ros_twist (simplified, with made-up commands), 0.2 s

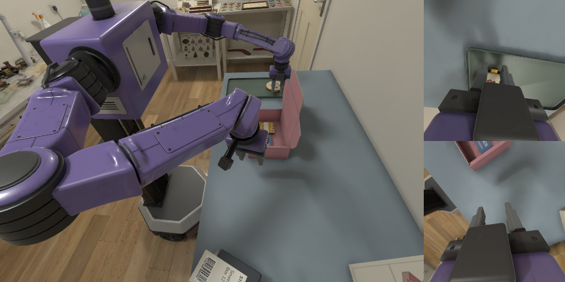R 472 -238 172, 17 20 -96, 94 -33 9, 46. L 613 322 31, 0 0 -100, -100 2 0, 30. Base. Camera 446 -588 623, -16 66 -73, 99 13 -10

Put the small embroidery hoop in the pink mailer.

right_twist: {linear: {x: 0.000, y: 0.000, z: 0.000}, angular: {x: 0.00, y: 0.00, z: 0.00}}
right_gripper: {position: 0.046}
left_twist: {linear: {x: 0.000, y: 0.001, z: -0.022}, angular: {x: 0.00, y: 0.00, z: 0.00}}
left_gripper: {position: 0.030}
cmd_vel: {linear: {x: 0.000, y: 0.000}, angular: {z: 0.00}}
